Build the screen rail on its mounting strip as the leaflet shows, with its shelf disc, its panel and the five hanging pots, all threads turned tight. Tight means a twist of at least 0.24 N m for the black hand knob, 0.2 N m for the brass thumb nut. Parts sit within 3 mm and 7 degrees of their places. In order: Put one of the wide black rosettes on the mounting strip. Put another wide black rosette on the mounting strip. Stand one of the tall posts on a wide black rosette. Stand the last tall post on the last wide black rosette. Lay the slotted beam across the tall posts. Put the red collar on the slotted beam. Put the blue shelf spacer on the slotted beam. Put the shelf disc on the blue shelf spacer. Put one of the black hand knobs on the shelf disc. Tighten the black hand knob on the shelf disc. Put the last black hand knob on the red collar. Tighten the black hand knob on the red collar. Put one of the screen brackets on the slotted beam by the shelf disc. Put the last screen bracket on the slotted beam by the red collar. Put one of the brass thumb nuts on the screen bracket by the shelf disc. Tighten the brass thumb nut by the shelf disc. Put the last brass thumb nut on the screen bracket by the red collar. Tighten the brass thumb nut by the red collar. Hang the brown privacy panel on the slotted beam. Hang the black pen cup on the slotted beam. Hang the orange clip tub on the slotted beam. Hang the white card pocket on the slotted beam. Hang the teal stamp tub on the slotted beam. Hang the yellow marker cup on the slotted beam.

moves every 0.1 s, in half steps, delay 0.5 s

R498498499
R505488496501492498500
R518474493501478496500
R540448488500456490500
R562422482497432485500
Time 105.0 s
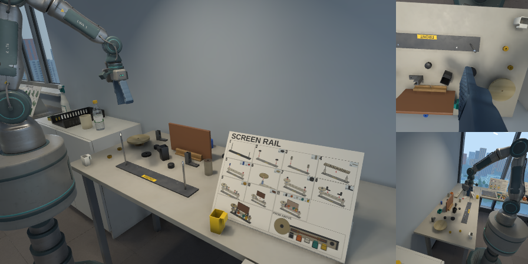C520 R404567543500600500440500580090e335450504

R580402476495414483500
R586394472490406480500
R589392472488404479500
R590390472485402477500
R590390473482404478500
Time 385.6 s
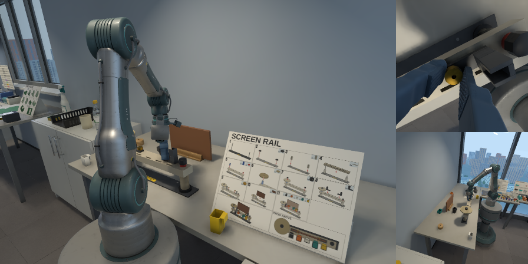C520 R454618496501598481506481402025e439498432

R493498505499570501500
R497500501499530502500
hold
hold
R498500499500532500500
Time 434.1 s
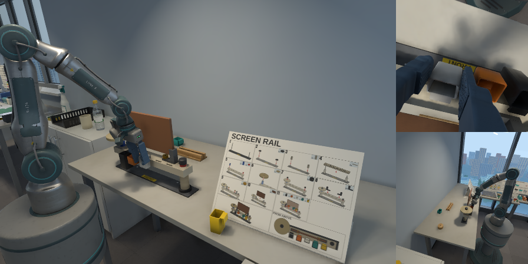C520 R424623504511599511423501564043e355495465

R497430503
R498408504500498500500
R501386507500496500503
R502372509500494500500
R503364510
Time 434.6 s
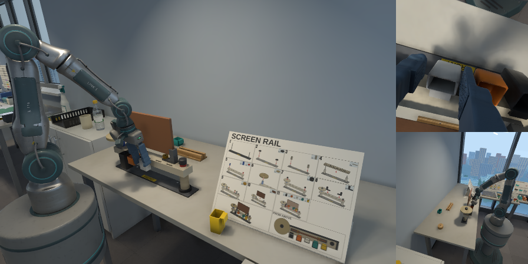C520 R424624504511599511423501564052e355495465

R503362513498494501500
R504364518498492501500
R508374527497488500500
R515402554494478499500
R523436584493466500500
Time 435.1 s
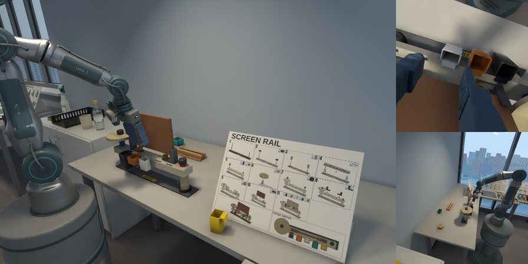C520 R424596506511599512421502562055e339496456

R532472610493454500500
R536502621493448499500
R535532622494448501500
R531556616494452500500
R528576608496454499500
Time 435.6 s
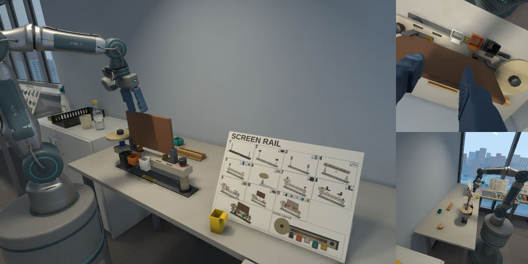C520 R426567513511599510416503554055e339496455

R527586603496456501500
R528592603498458500500
R530592603498458500500
R529592601498456500500
R528592602498456502500
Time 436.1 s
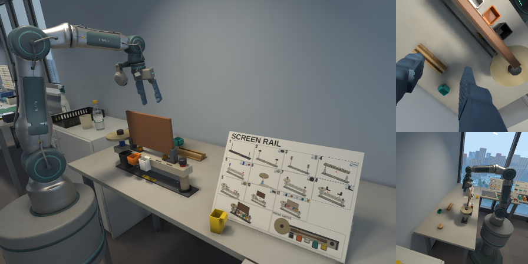C520 R435570542507600506401506515055e361496473

R526592601498456501500
R527592602497456501500
R529592601497456501500
R529592598497458501500
R525590590499462502500
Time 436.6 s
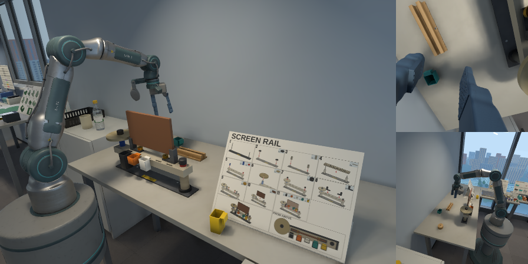C520 R443595571504600504404504472055e382508500

R521584577500468500500
R514564550502478501500
R507542525503488500500
R503520506
hold
